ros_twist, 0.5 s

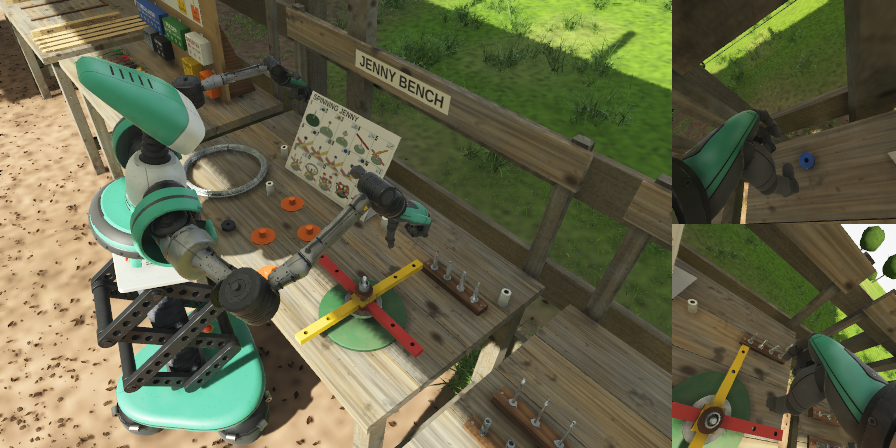R 556 -442 283, 0 0 -100, 100 9 0, 42, tips 15 7 125, 15 86 125, 6 43 74, -10 41 65, -21 39 59. L 672 535 117, 5 -12 -99, -89 -45 1, 28, tips 16 -17 107, 16 -77 108, 6 -44 74, -10 -40 66, -21 -39 60. Base. Camera 56 -1130 1081, 31 67 -67, 91 -42 0

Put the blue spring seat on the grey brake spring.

right_twist: {linear: {x: 0.000, y: 0.000, z: 0.000}, angular: {x: 0.00, y: 0.00, z: 0.00}}
right_gripper: {position: 0.042}
right_thumb: {thumb_x: 0.000, thumb_y: 0.000, thumb_z: 0.000}
right_index: {index_x: 0.000, index_y: 0.000, index_z: 0.000}
right_middle: {middle_x: 0.000, middle_y: 0.000, middle_z: 0.000}
right_ring: {ring_x: 0.000, ring_y: 0.000, ring_z: 0.000}
right_little: {little_x: 0.000, little_y: 0.000, little_z: 0.000}
left_twist: {linear: {x: 0.004, y: 0.005, z: -0.161}, angular: {x: 0.00, y: 0.00, z: 0.00}}
left_gripper: {position: 0.028}
left_thumb: {thumb_x: 0.000, thumb_y: 0.000, thumb_z: 0.000}
left_index: {index_x: 0.000, index_y: 0.000, index_z: 0.000}
left_middle: {middle_x: 0.000, middle_y: 0.000, middle_z: 0.000}
left_ring: {ring_x: 0.000, ring_y: 0.000, ring_z: 0.000}
left_little: {little_x: 0.000, little_y: 0.000, little_z: 0.000}
cmd_vel: {linear: {x: 0.000, y: 0.000}, angular: {z: 0.000}}
